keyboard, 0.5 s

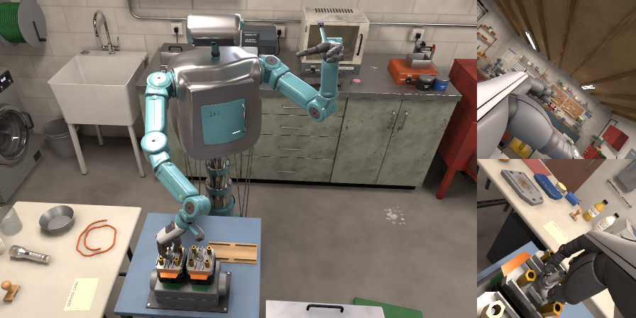R -229 1034 782, 1 100 0, -99 1 -15, 4, tips 4 33 124, 27 60 125, 7 44 68. L 223 423 1019, -80 -5 -60, -59 27 76, 96, tips 15 12 123, 21 -106 124, 4 -106 125. Base. Camera 2015, 0 62 78, 100 0 0

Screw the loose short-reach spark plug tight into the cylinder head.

R> x4 thumb 16 11 -2 index -8 -13 -5
